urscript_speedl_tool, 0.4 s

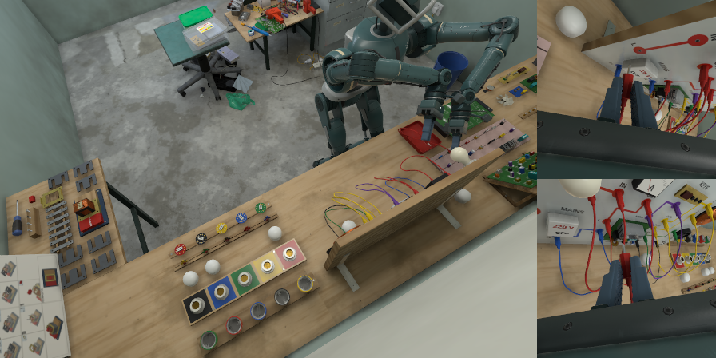R 503 847 609, -20 54 -81, -67 -69 -29, 12. L 654 954 608, -11 57 -81, -61 -69 -40, 13. Base. Camera 1145, -7 88 48, 100 8 0

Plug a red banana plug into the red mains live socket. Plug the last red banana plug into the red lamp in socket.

speedl(in_tool([0.025, -0.005, -0.009, 0.02, 0.06, -0.12]), a=5) # right
rq_move(255) # right
speedl(in_tool([0.011, 0.017, 0.013, -0.12, -0.06, 0.08]), a=5) # left
rq_move(255) # left
set_base([0.000, 0.000, 0.000])
